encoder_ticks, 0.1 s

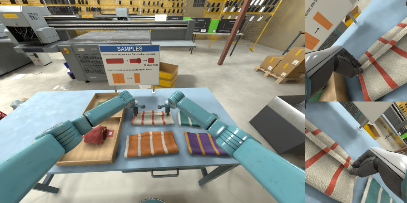R joints 59 13 -55 65 26 -70 43, 620 -106 843, -11 0 -99, 99 0 -11, 0, tips 16 37 126, 22 52 126, 7 50 125. L joints 63 17 -65 66 33 -67 47, 621 117 842, -11 0 -99, -99 0 11, 0, tips 17 -35 124, 21 -51 126, 5 -48 125. Torso joints 321. Base. Head 0 42. Camera 146 0 1383, 74 0 -67, 0 -100 0
2719,2190,1420,2788,2348,1254,2532,0,16,37,126,22,52,126,7,50,125,2769,2236,1314,2793,2428,1291,2581,0,17,-35,124,21,-51,126,5,-48,125,321,0,0,2048,2047,2527

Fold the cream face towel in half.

2719,2189,1419,2784,2340,1265,2534,0,16,38,123,21,59,125,5,62,125,2768,2235,1313,2793,2417,1300,2586,0,16,-36,122,21,-57,126,4,-63,126,321,0,0,2048,2048,2526
